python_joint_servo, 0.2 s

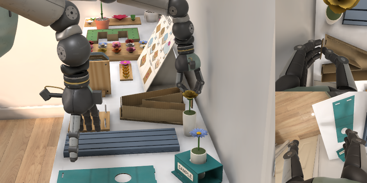R joints -36 135 21 115 -53 22 55, 475 -362 225, 0 0 -100, 0 100 0, 126, tips 0 -75 145, 23 74 147, 0 74 147, -23 74 147. L joints 87 22 -101 47 -67 11 129, 725 215 115, 15 -16 -98, -97 -20 -12, 0, tips 0 9 144, 23 -7 146, 0 -6 146, -23 -6 146. Torso joints 753. Camera 776 -1331 771, -15 91 -39, 99 15 -3
right.servo_j([-0.624, 2.351, 0.362, 2.007, -0.932, 0.380, 0.952])
right.gripper.move(0.126)
right.move_thumb(0.000, -0.075, 0.145)
right.move_index(0.023, 0.074, 0.147)
right.move_middle(0.000, 0.074, 0.147)
right.move_ring(-0.023, 0.074, 0.147)
left.servo_j([1.526, 0.392, -1.760, 0.828, -1.177, 0.183, 2.245])
left.gripper.move(0.000)
left.move_thumb(0.000, 0.009, 0.144)
left.move_index(0.023, -0.007, 0.146)
left.move_middle(0.000, -0.006, 0.146)
left.move_ring(-0.023, -0.006, 0.146)
torso.move(0.753)

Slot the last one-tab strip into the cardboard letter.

left.servo_j([1.476, 0.370, -1.767, 0.779, -1.127, 0.170, 2.228])
left.move_thumb(0.000, -0.010, 0.134)
left.move_index(0.023, 0.003, 0.142)
left.move_middle(0.000, 0.004, 0.142)
left.move_ring(-0.023, 0.004, 0.141)
